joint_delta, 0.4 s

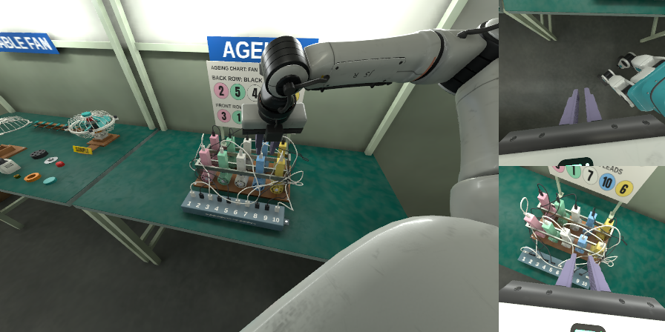R joints 126 57 -112 125 -96 89 -86, 452 -286 276, 39 -22 -89, -48 -87 0, 28. L joints 120 67 -85 120 117 -111 25, 329 292 341, 0 0 -100, -56 -83 0, 14. Torso joints 388. Base. Head -31 42. Camera 141 -44 564, 63 -39 -67, -52 -85 0

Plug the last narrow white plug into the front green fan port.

R541675525505610575302500 L500500500500499500500500 B500500500 E500500
